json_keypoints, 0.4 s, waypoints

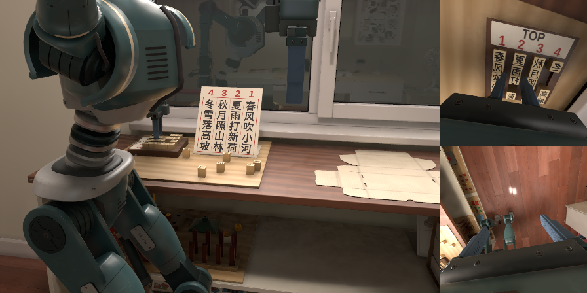R 401 -262 391, 0 0 -100, 0 -100 0, 110. L -94 588 79, 0 0 -100, 0 100 0, 30. Base. Camera 395 -862 478, -16 94 -28, 99 17 0
{"right": {"points": [400.9, -262.2, 511.4, 401.0, -197.1, 391.5, 400.9, -327.1, 391.3]}, "left": {"points": [-94.5, 588.1, 199.1, -94.0, 612.8, 79.0, -94.1, 563.1, 79.1]}, "base": [0.0, 0.0, 0.000]}

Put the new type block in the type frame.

{"right": {"points": [401.1, -262.0, 511.4, 401.2, -196.8, 391.5, 401.1, -326.8, 391.3]}, "left": {"points": [-5.2, 562.4, 207.2, 11.2, 581.8, 86.9, -22.0, 540.9, 87.4]}, "base": [0.2, 0.0, 0.000]}
